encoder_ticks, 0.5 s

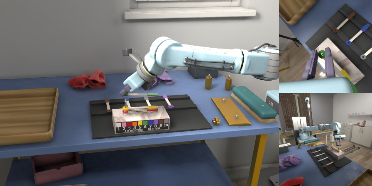R joints -36 80 -90 44 -97 -68 48, 841 127 139, 58 -36 -73, -54 -84 -1, 19. Torso joints 438. Camera 960 1059 547, -16 -90 -41, -99 17 1
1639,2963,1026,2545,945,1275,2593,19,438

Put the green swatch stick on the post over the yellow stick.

1625,2984,1028,2577,951,1307,2573,13,438
